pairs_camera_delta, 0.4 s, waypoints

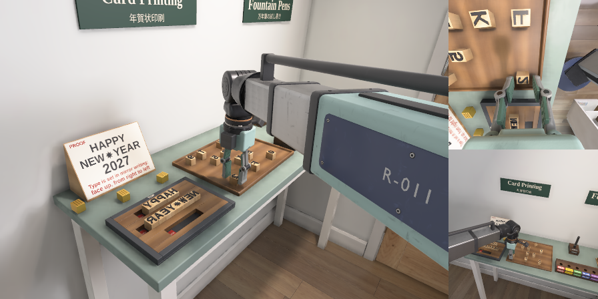R 26 64 771, -5 89 45, 81 30 -51, 36. Base. Camera 434, 5 -89 -44

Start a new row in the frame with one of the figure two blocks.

position x=+0 y=+1 z=+1 grip=-36 | base forward=+0 left=+0 turn_left=+0.0
